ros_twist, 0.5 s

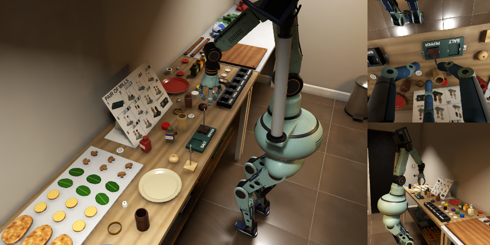R 267 225 206, 0 1 -100, 45 89 1, 42, tips 0 -29 146, 25 14 146, -26 15 146. Base. Camera -398 1321 1088, 47 -62 -63, -80 -60 -1

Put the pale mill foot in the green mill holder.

twist: {linear: {x: 0.000, y: 0.000, z: 0.000}, angular: {x: 0.00, y: 0.00, z: 0.00}}
gripper: {position: 0.043}
thumb: {thumb_x: 0.000, thumb_y: 0.000, thumb_z: 0.000}
index: {index_x: 0.000, index_y: 0.000, index_z: 0.000}
middle: {middle_x: 0.000, middle_y: 0.000, middle_z: 0.000}
cmd_vel: {linear: {x: -0.003, y: 0.127}, angular: {z: 0.118}}
